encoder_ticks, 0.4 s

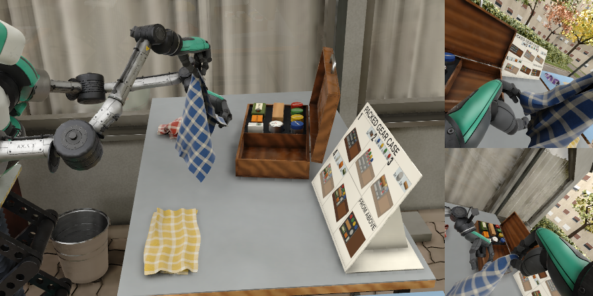R joints 94 6 -50 72 55 -68 16, 625 115 1196, 29 25 -92, 70 61 38, 0, tips 16 33 125, 24 47 125, 6 47 126, -10 43 56, -22 42 51. L joints 66 42 -43 62 117 -60 13, 653 188 1003, -17 -90 -41, -99 15 8, 40, tips 15 -20 124, 24 -74 125, 7 -74 125, -10 -40 66, -21 -39 59. Torso joints 235. Base. Camera 621 -1340 1702, 4 89 -46, 100 -6 -3
3117,2113,1480,2870,2672,1269,2226,0,16,33,125,24,47,125,6,47,126,-10,43,56,-22,42,51,2794,2528,1557,2751,3374,1367,2193,40,15,-20,124,24,-74,125,7,-74,125,-10,-40,66,-21,-39,59,235,0,0,2048

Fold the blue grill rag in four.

3117,2113,1480,2870,2672,1269,2226,0,17,49,120,21,41,122,5,39,122,-10,43,56,-21,41,52,2794,2528,1557,2752,3374,1367,2193,40,15,-19,124,24,-74,125,7,-74,125,-10,-40,66,-22,-39,59,235,0,0,2048
